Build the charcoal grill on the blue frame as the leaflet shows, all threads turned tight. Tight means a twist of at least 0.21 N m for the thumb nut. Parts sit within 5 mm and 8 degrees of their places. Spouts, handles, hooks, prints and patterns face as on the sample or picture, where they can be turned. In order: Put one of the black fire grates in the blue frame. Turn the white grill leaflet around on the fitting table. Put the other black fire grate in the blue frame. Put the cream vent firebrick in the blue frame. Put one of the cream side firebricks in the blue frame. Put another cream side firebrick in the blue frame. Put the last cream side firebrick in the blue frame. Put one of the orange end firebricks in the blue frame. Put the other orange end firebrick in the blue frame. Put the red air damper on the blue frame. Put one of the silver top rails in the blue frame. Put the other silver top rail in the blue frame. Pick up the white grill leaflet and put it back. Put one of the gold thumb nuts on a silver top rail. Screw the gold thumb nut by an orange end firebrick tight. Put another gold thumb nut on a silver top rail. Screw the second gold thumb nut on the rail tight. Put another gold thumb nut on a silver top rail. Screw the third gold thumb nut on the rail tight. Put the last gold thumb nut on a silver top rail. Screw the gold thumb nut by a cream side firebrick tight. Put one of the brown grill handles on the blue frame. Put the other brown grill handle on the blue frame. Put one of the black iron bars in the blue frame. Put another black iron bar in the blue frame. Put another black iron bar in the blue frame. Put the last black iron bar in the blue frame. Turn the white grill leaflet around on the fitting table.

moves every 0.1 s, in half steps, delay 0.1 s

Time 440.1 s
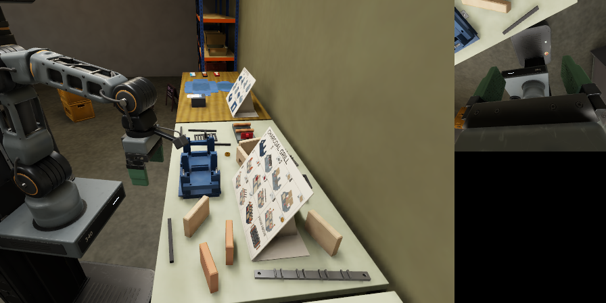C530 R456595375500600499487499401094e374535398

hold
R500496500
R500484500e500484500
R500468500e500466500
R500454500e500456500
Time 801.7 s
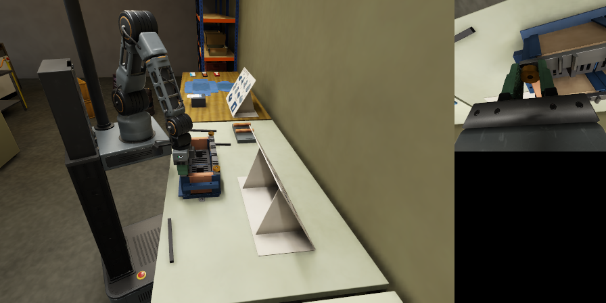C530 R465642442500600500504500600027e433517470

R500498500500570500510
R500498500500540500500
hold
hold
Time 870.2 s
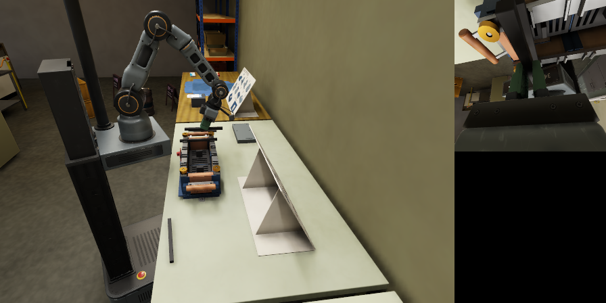C530 R479627506461592497508500400011e442517500

R483526438
R490524459
R495522476500498500500
R498518486
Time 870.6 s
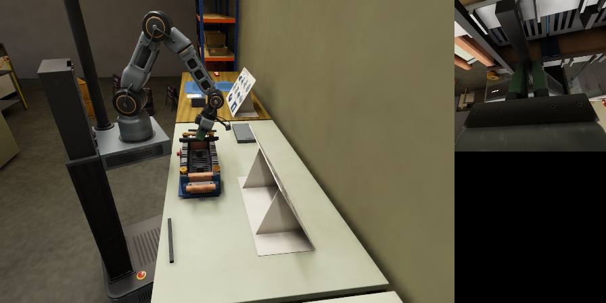C530 R476633493461592495511500401011e444518495

R498510494
R499502498
hold
hold
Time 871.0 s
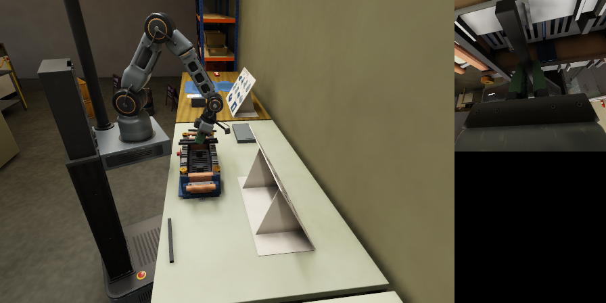C530 R475635491461592495512500401011e445519494

R502506499
R504514499
R504518499
R502516499
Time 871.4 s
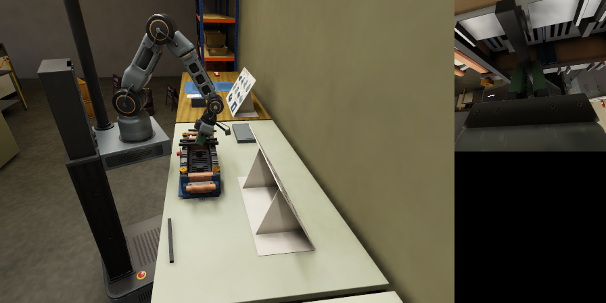C530 R476637491461592495512500401011e447520494

R498514501
R500512500
R500508500
hold
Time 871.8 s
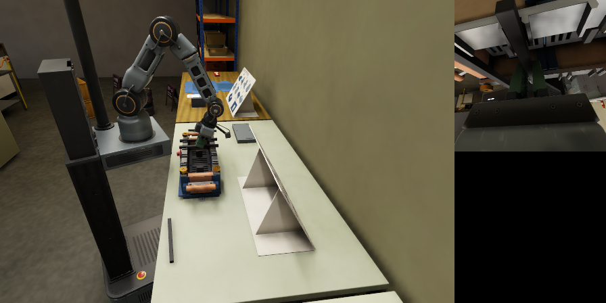C530 R476641491461592495512500401011e449522494

hold
R500498500
R500500500498500501513
hold
hold
